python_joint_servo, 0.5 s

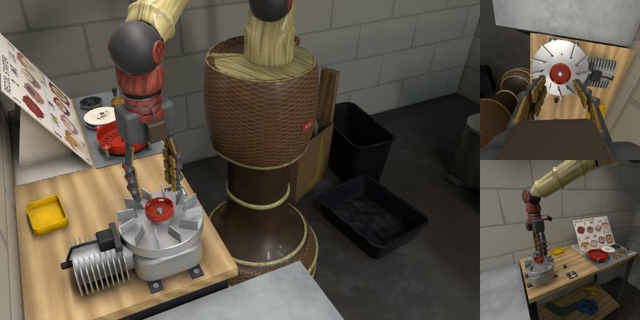R joints 70 39 17 58 -2 66 -55, 277 -703 182, -3 1 -100, -25 -97 0, 64. Torso joints 245. Base. Camera 831 -1110 718, -52 62 -58, 77 64 0
arm.servo_j([1.225, 0.688, 0.295, 1.018, -0.027, 1.157, -0.958])
arm.gripper.move(0.064)
torso.move(0.245)
base.move(0.000, 0.000, 0.000)

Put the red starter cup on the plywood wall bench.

arm.servo_j([1.223, 0.730, 0.314, 1.005, -0.002, 1.100, -0.897])
